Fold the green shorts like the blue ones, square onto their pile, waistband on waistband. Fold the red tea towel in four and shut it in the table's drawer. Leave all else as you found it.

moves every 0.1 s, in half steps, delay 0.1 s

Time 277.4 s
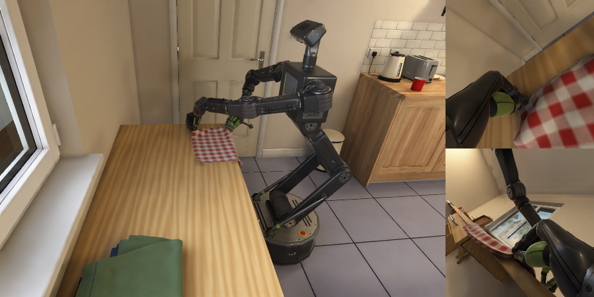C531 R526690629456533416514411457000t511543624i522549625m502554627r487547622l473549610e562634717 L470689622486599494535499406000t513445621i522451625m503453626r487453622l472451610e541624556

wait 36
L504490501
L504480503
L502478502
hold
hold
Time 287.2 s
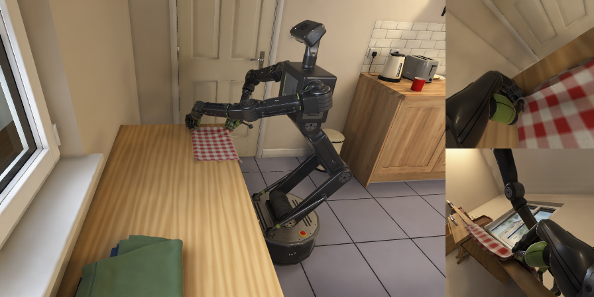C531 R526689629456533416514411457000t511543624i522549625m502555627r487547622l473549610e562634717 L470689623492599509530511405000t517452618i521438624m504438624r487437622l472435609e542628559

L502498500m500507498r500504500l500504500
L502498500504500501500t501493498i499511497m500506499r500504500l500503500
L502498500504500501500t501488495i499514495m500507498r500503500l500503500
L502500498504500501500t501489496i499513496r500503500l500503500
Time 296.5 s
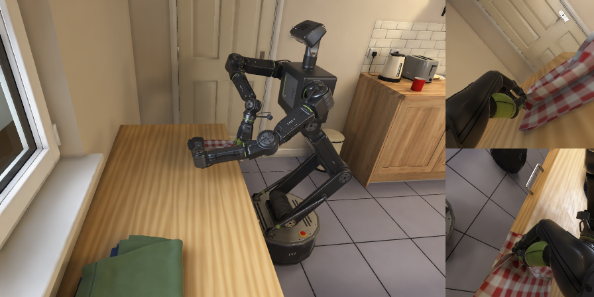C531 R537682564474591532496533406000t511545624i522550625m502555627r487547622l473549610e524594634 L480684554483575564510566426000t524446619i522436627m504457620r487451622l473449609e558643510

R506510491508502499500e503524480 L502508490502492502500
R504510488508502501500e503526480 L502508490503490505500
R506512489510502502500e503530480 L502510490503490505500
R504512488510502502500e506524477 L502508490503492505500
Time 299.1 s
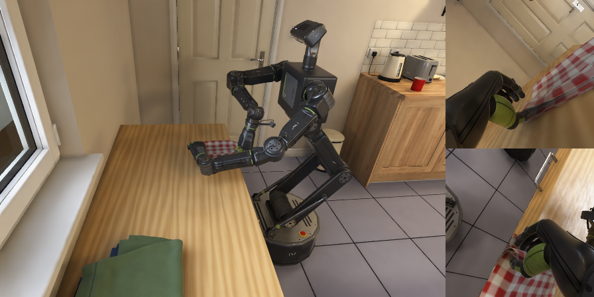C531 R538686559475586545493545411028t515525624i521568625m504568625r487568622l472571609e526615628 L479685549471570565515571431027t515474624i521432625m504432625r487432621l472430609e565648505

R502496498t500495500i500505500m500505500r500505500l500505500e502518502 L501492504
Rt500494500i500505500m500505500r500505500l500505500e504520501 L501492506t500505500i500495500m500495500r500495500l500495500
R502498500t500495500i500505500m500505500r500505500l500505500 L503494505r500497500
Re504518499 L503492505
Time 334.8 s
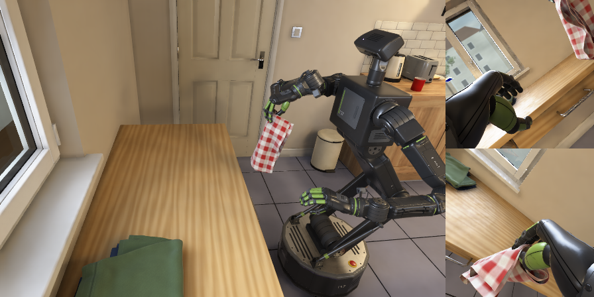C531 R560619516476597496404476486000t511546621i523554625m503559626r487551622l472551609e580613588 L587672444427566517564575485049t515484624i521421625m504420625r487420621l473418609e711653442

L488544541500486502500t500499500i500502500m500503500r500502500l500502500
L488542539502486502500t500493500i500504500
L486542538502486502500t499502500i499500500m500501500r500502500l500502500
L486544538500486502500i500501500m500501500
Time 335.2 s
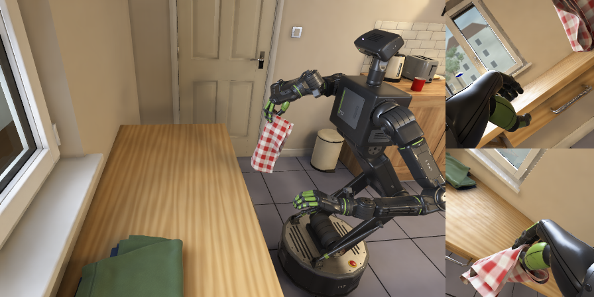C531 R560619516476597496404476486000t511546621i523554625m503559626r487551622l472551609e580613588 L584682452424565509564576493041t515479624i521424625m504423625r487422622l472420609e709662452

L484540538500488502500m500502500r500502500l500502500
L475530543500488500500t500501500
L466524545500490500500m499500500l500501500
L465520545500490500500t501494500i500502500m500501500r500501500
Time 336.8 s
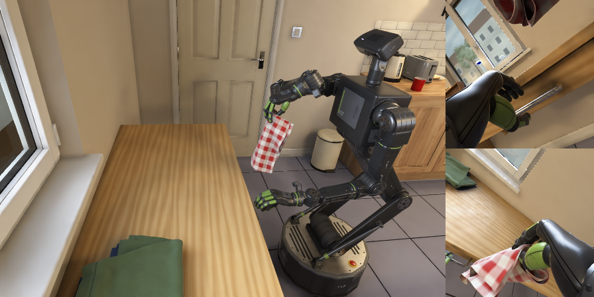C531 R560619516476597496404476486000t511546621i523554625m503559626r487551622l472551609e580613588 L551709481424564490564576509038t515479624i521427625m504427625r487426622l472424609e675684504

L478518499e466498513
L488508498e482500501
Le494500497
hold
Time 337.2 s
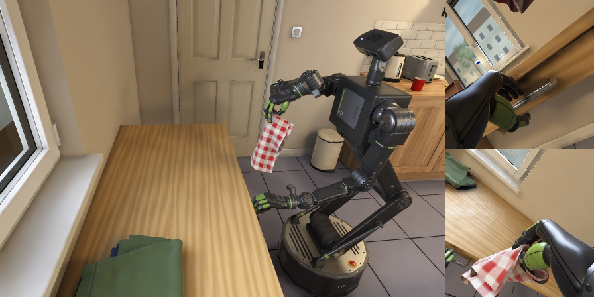C531 R560619516476597496404476486000t511546621i523554625m503559626r487551622l472551609e580613588 L548711481424565490564576509038t515479624i521427625m504427625r487426622l472424609e671683506

hold
hold
hold
L502498498
L503496496
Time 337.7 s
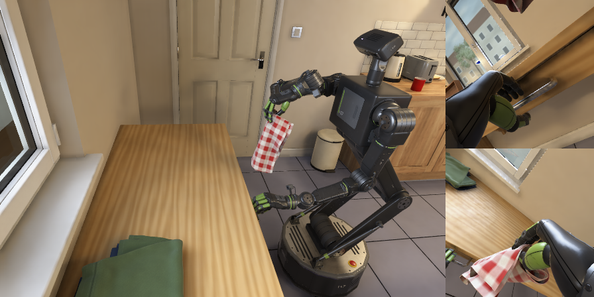C531 R560619516476597496404476486000t511546621i523554625m503559626r487551622l472551609e580613588 L548711481424565490564576509038t515479624i521427625m504427625r487426622l472424609e671683505

hold
hold
hold
Lt500496500i500505500m500505500r500505500l500505500
hold
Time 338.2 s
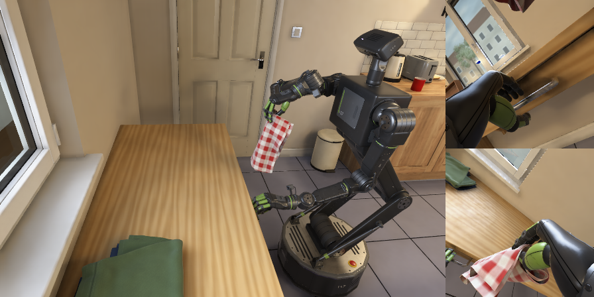C531 R560619516476597496404476486000t511546621i523554625m503559626r487551622l472551609e580613588 L548711480424565490564576509037t515479624i521427625m504427625r487427622l472424609e671684505

hold
Lt500497500
Lt501488498i500507499m500503499
Lt500498500i500502500m500501500
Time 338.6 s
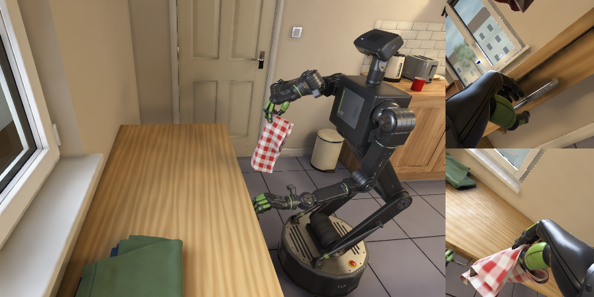C531 R560619516476597496404476486000t511546621i523554625m503559626r487551622l472551609e580613588 L548711480424565490564576509028t515475624i521432625m504432625r487431622l472429609e671684505

Lt501489497i500508498m500505499r500504500l500505500
Lt500501500i500501500m500501500
Lt501486496i500508498m500504499r500504500
Lt499504502i500498501m500501500
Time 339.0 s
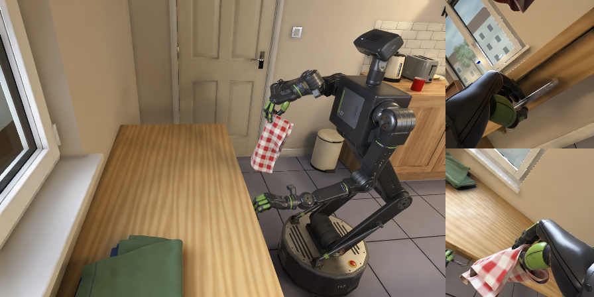C531 R560619516476597496404476486000t511546621i523554625m503559626r487551622l472551609e580613588 L548711480424565490564576509015t516467622i521438624m504435625r487435622l472433609e671684505

Lt500494499i500503499m500503499
Lt501486495i499508498m500504499r500504500l501505500
Lt503471487i499516494m500509497r500504500
Lt504470484i499518493m500509497r500505500l500505500
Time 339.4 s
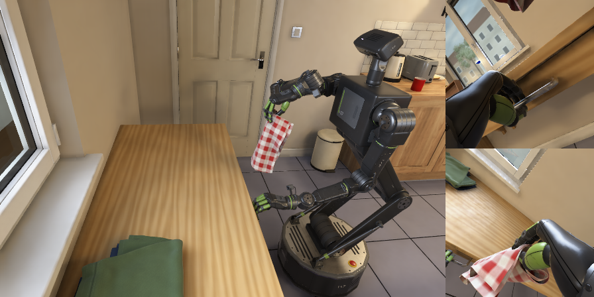C531 R560619516476597496404476486000t511546621i523554625m503559626r487551622l472551609e580613588 L548711480424565490564576509007t516462622i520441624m504439624r487439622l473437609e671684505

Lt504470484i499519492m500509497r500504500l500504500
Lt504469484i500520492r501506498
Lm501509497r501507497l500502500
hold
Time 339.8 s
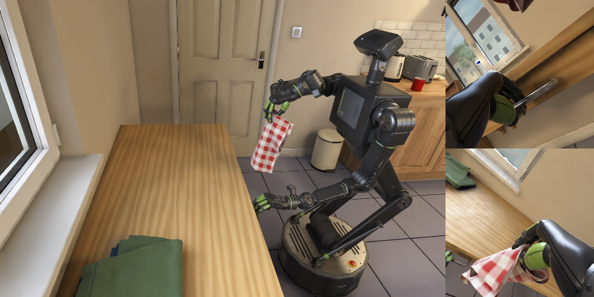C531 R560619516476597496404476486000t511546621i523554625m503559626r487551622l472551609e580613588 L548711480424565490564576509006t516462622i524442625m504441624r488440622l472441609e671684505

Lt504468483r500505498
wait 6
L506498503i494520490
L510498504e509500497
L515498504e515502494
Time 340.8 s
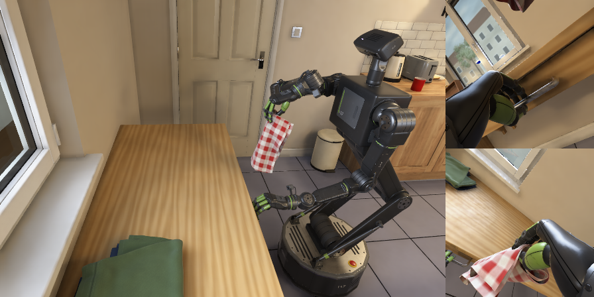C531 R560619516476597496404476486000t511546621i523554625m503559626r487551622l472551609e580613588 L548711480424564490564576509006t516462623i529443624m505441624r487441621l472442609e672684505

L521498505t504467482i490521489r501505498e521502495
L529498507e527502494
L535498508e533500493
L541498507e539498494
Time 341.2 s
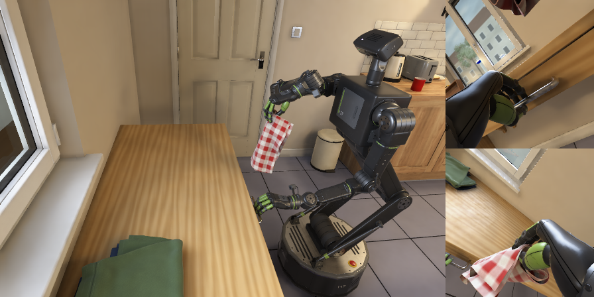C531 R560619516476597496404476486000t511546621i523554625m503559626r487551622l472551609e580613588 L553711481424565490564576509006t515462622i524442625m505441624r487441621l472442609e677684504

L548498506t506468483i496521490m500509496e545496497
L554498506e550496502
L556498507e552494504
L559498509i492523488r501504499e554490506
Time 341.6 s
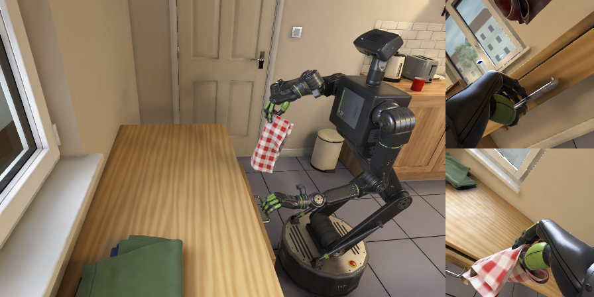C531 R560619516476597496404476486000t511546621i523554625m503559626r487551622l472551609e580613588 L563711482424565490564576509006t517463623i529443624m505441624r488441621l472442609e688683504

L559498511e554486506
L559498509e554486505
L560498507t506468482i498521490m500509495e552484504
L560498507i499520491r500505498e552482504
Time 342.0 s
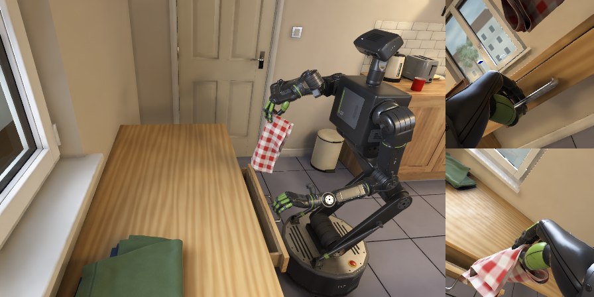C531 R560619516476597496404476486000t511546621i523554625m503559626r487551622l472551609e580613588 L575711484424565490564576509006t516462622i520442624m504441625r488441622l472442609e699680506

L560498507e552480502
L560498507t506468483i503518493e550478502
L560498507e550476502
L558498507e546474503
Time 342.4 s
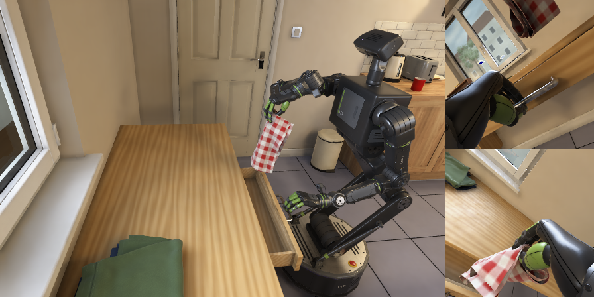C531 R560619516476597496404476486000t511546621i523554625m503559626r487551622l472551609e580613588 L587711486424565490564576509006t516462622i516441624m504441624r488441622l472442609e710675506

L556498507e544474505
L552498506t505469483i503519491m501510495e540476502
L548498506e536476500
L544498505e532476501
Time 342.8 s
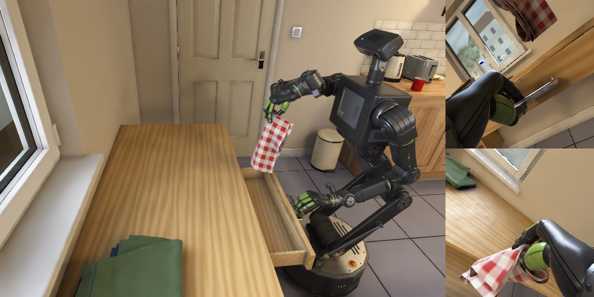C531 R560619516476597496404476486000t511546621i523554625m503559626r487551622l472551609e580613588 L599711487424565490564576509006t516462622i519441625m504441624r488440622l472442609e719670506

L540498506i500520491e527478506
L535498508e525482510
L533498507e521482509
L530498505
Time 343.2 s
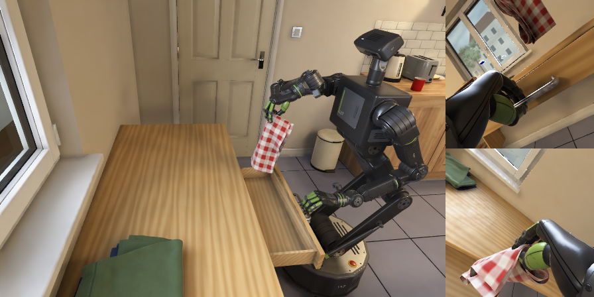C531 R560619516476597496404476486000t511546621i523554625m503559626r487551622l472551609e580613588 L607711488424565490564576509006t517462622i521441624m505441624r488440622l472442609e725665507

L526498504
L521498505
L517498505
L512498504
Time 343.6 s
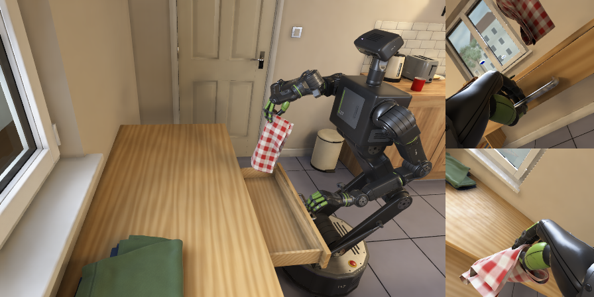C531 R560619516476597496404476486000t511546621i523554625m503559626r487551622l472551609e580613588 L611711489424565490564576509006t517462622i521441624m505441624r488440622l472442609e727663508

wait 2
Lt503469484
hold
R502498500 L502498502
R504498490500496502500e498486502 L504498503
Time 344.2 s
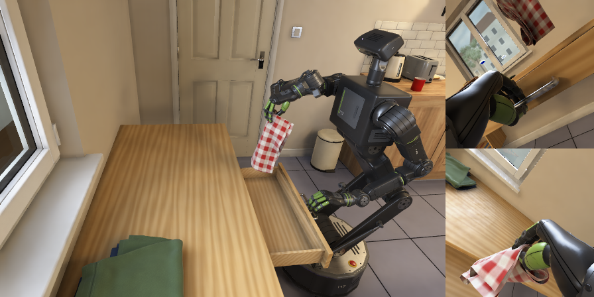C531 R560619515476597496404476486000t511546621i523554625m503559626r487551622l472551609e580613588 L612711489424565490564576509006t517462622i521441624m505441624r488440622l472442609e728662509

R508500477499490504500e498478502 L506498503
R514502466499486504500e501474492 L508498503
R517504454499484504500e502468488 L510498504e504492501
R516508450499482506500e502462490 L508498503500500502500
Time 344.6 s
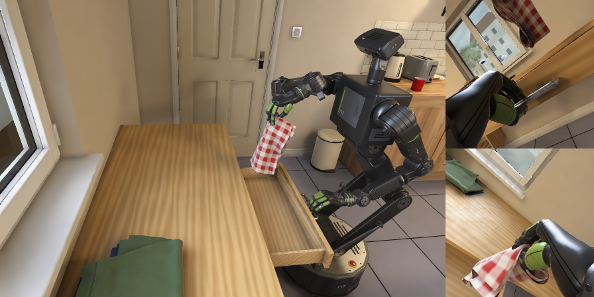C531 R563620508474596494406473477000t511546621i523554625m503559626r487550622l472551609e580607586 L614711489424564490564576509006t517462622i521441624m505441624r488440622l472442609e728661509

R516506450499480506500e502462490 L510498504
R516500450499480506500e504462485 L512498504e506492503
R516506450499482506500e507466481 L510498504
R518506450497482506500e507474483 L510498504t502470484r500504499
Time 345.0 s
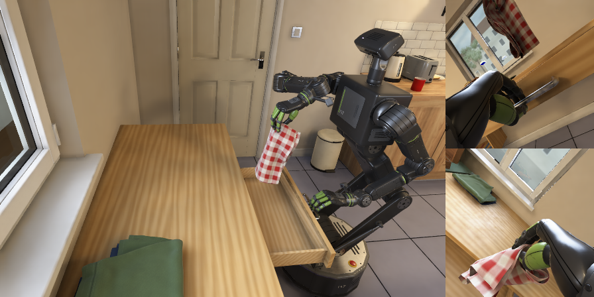C531 R566623496471595490412469464000t511546621i523554625m503559626r487550622l472551609e581599583 L615711489424564490563577509006t517462622i521441624m505441624r488440622l472442609e729661509

R518500452497480504500e506472485 L512496504
R513506454496482499500e506476487 L510498504
R511510453493484495500e506484489 L508498503
R511510455489484490500e506486489 L508498503
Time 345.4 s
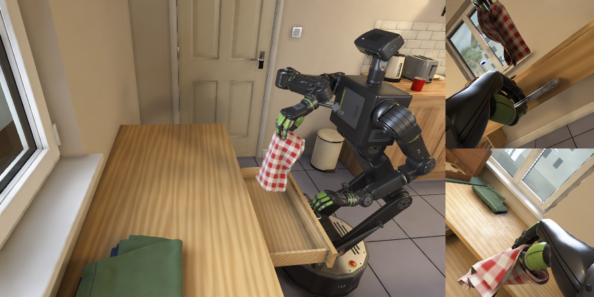C531 R569624484473595483418468453000t511546621i523554625m503559626r487550622l472551609e582594579 L617711489424564490563577509006t517462622i521441624m505441624r487440622l472442609e730660509

R511510457488486488500e506488491 L508498503
R509508457486486488500e506490487 L510498504
R509510457488486488500 L510498504
R509510457488486488500 L508498503t502470484i499521491r501505498
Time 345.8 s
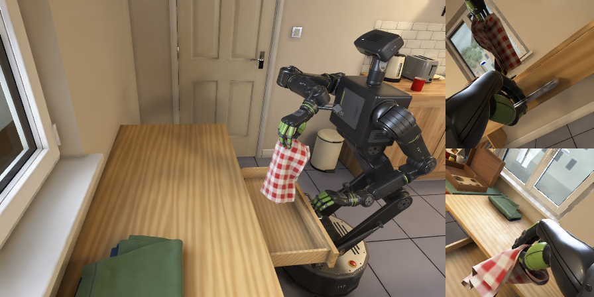C531 R572627473484595473420471447000t511546621i523554625m503559626r487550622l472551609e584593576 L618711490424564490563577509006t517462622i521441624m505441624r487440622l472442609e731659510

R509512457488486486500 L508498503
R509512457488486486500e504510485 L508498503
R509512457488486488500e506498485 L508498503
R511510457488486488500e507508481 L508498503
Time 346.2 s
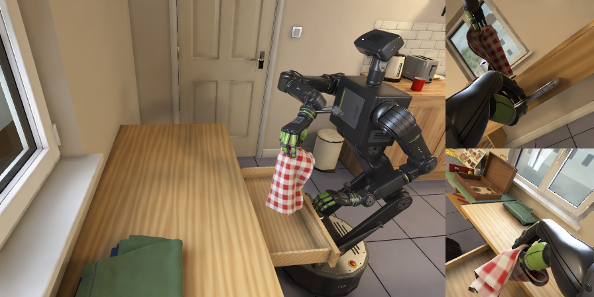C531 R574630463497593464423475441000t511546621i523554625m503559626r487550622l472551609e585595572 L619711490424564490563577509006t517462622i523442625m505441624r488440622l472442609e732658510

R511512457488486488500 L510498504
R509518459487486494500 L510498504
R508526461488488500500 L508498503
R508532463489488502500 L506498503
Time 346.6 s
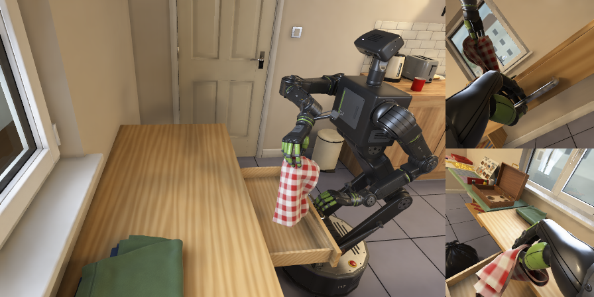C531 R577635453506590456428473435000t511546621i523554625m503559626r487550622l472551609e586602567 L621711490424564490563577509006t517462622i523442625m505441624r488440622l472442609e732657510

R508532463489488504500 L508498503
R510534463489488504500 L508498503t501470484i497521489m500511494
R510536465489490504500 L508498503
R507540471491492505500
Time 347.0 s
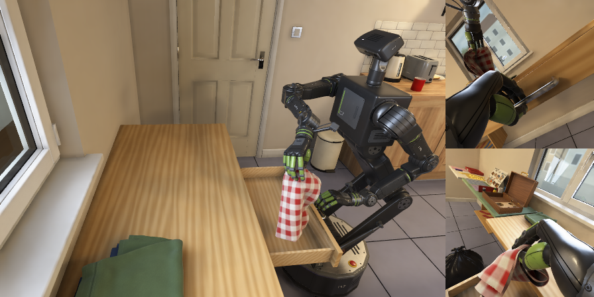C531 R578643444508586450435466432000t511546621i523554625m503559626r487550622l472551609e589610562 L622711490424564490563577509006t516462622i520442624m504441624r488441622l472442609e733657511

R505540481493494505500 Li500520490r500504499
R504536490495496503500
R503528496
R500514500 Li504519492r501505498
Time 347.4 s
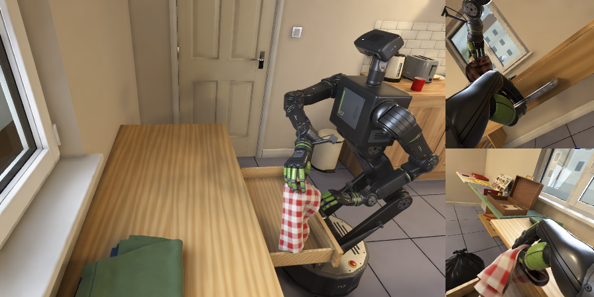C531 R579651440507585447438462431000t511546621i523554625m503559626r487550622l472551609e592616560 L622711491424564490563577509006t515462622i516442624m504441624r487440622l472442609e733656511

hold
hold
R501496504500498500500 Li497521490r500504499
R499496504
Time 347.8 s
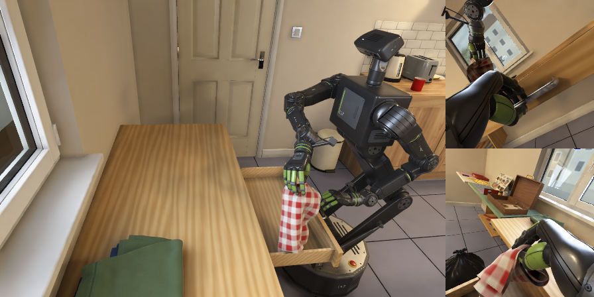C531 R579651440508585448439463430000t511546621i523554625m503559626r487550622l472551609e592617560 L622711490424564490563577509006t516462622i522441624m504441624r488441622l472442609e733656511

hold
Li504519492r501505498
R502498500
hold
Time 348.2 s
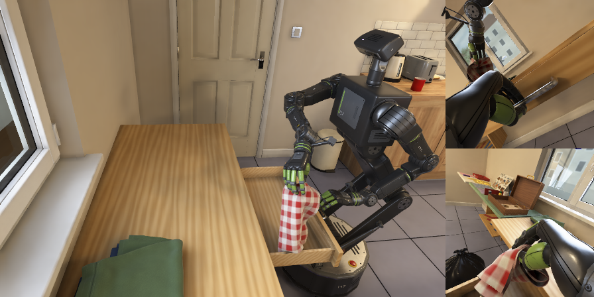C531 R579651440508585448439463430000t511546621i523554625m503559626r487550622l472551609e592616559 L622711490424564490563577509006t515462622i519441624m504441624r488440622l472442609e733656511

R500498502 Li501520491
hold
hold
hold
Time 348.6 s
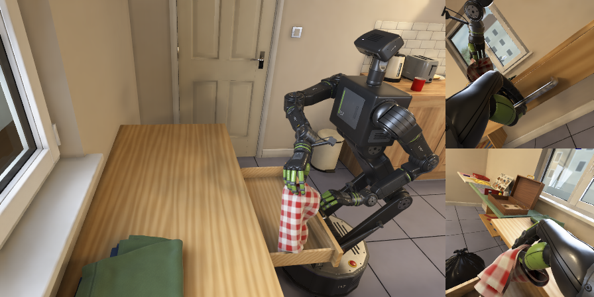C531 R579651440508585448439463430000t511546621i523554625m503559626r487550622l472551609e592617559 L622711491424564490563577509006t515462622i516441624m504441624r488441622l472442609e733656511

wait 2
Lr500504499
R500498502
R499504504
R501510508
R500518514
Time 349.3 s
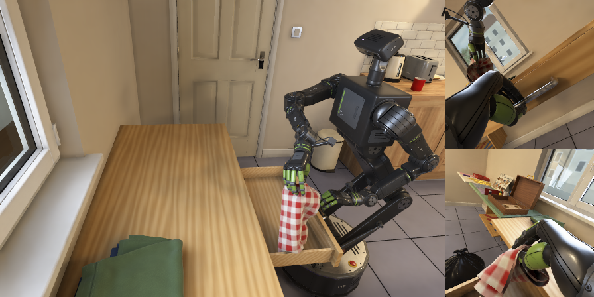C531 R579652441508585448439463430000t511546621i523554625m503559626r487550622l472551609e591618560 L622711491424564490563577509006t515462622i516441624m504441624r488440622l472442609e733656511

R497524518
R497528520 Li503521491
R497526520 L502498498
R499524520
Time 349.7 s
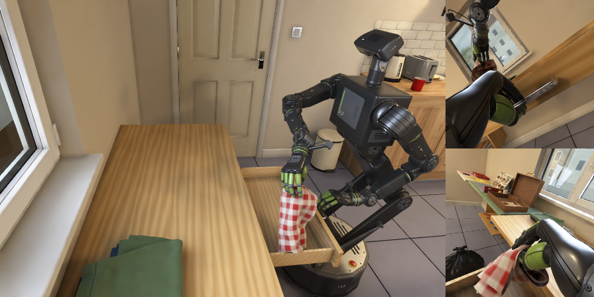C531 R578658444508585448439463430000t511546621i523554625m503559626r487550622l472551609e590622564 L622711490424564490563577509006t515462622i521441625m504441624r488440622l472442609e733656511

R496524524500498500500 Li496519491
R496522526498496502500
R494520525
R496520524500498502500
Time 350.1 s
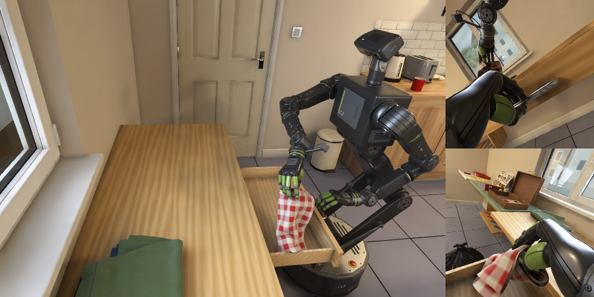C531 R577664449508584447440461430000t511546621i523554625m503559626r487550622l472551609e589627569 L622711491424564490563577509006t515462622i521441625m504441624r488440622l472442609e733656511

R496520524500496502500 Lt503471485i500521490r500505498
R496520524
R494522525500496502500
R496522526
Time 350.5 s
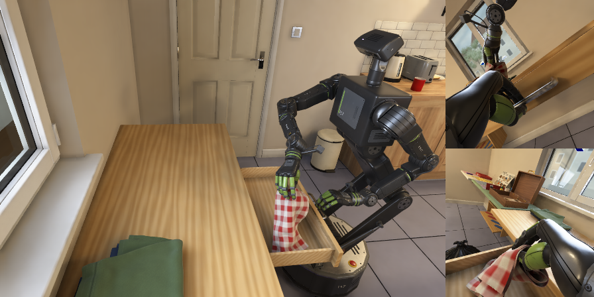C531 R576668454508584447442461429000t511546621i523554625m503559626r487550622l472551609e588630574 L622711491424564490563577509006t515462622i516442624m504441624r487441622l472442609e733656511

R494520525498496502500e494508523
R494520523
R497520522500496502500
R499516520
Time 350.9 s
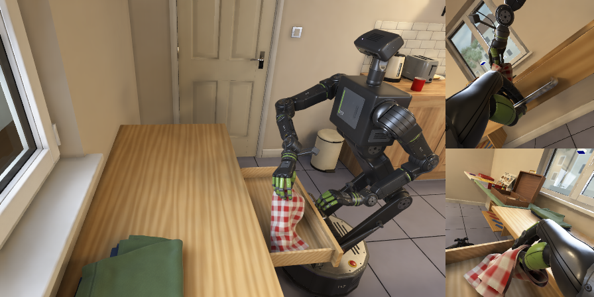C531 R575673459508584446444459428000t511546621i523554625m503559626r487550622l472551609e587633579 L622711491424564490563577509006t515462622i516442624m504441624r487441622l472442609e733656511

R497510516
hold
R500500502
hold
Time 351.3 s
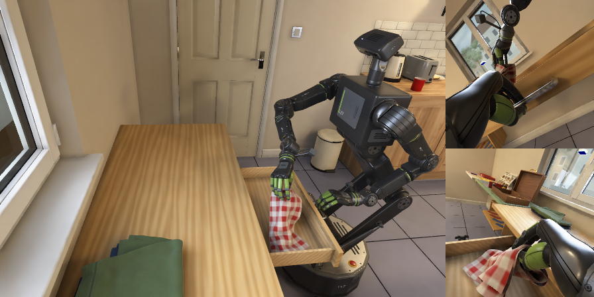C531 R574676461508584446445459427000t511546621i523554625m503559626r487550622l472551609e587634580 L622711491424564490563577508006t515462622i516442624m504441624r487441622l472442609e733656511

hold
hold
Lt502471485i503522490
hold
R500498502498500502500
